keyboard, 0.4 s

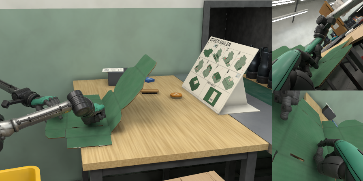R -156 470 1070, 17 94 29, 4 -30 95, 0, tips 33 78 94, 28 113 120, 6 40 64, -10 38 59, -22 38 55. L -308 458 1113, 59 70 -39, -59 71 39, 34, tips 15 -13 124, 15 -80 125, 6 -44 75, -10 -40 66, -21 -39 60. Base. Camera 1211, 0 29 96, 100 0 0

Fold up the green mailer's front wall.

R> index 1 -1 1 L> a1 r38 w1 q3
